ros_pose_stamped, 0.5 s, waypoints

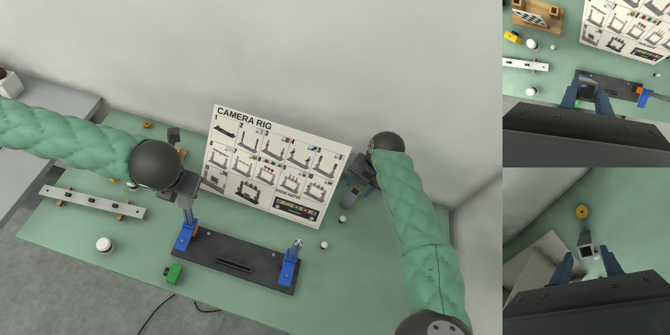R 988 -531 121, 1 0 -100, -35 -94 0, 50. L 713 -86 306, 34 1 -94, 1 -100 0, 29. Base. Camera 384 -303 978, 54 11 -83, 30 -95 8
right_pose: {position: {x: 0.9883, y: -0.5310, z: 0.1212}, orientation: {x: -0.984, y: 0.179, z: -0.003, w: 0.001}}
right_gripper: {position: 0.0505}
left_pose: {position: {x: 0.7129, y: -0.0859, z: 0.3063}, orientation: {x: -0.985, y: -0.004, z: -0.174, w: 0.002}}
left_gripper: {position: 0.0293}
base: {forward: 0.0000, left: 0.0000, turn_left: 0.000}

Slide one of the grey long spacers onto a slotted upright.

right_pose: {position: {x: 0.9882, y: -0.5309, z: 0.1215}, orientation: {x: -0.984, y: 0.179, z: -0.003, w: 0.001}}
left_pose: {position: {x: 0.7138, y: -0.0860, z: 0.2931}, orientation: {x: -0.985, y: -0.006, z: -0.174, w: 0.003}}
left_gripper: {position: 0.0176}
base: {forward: -0.0001, left: -0.0001, turn_left: 0.000}
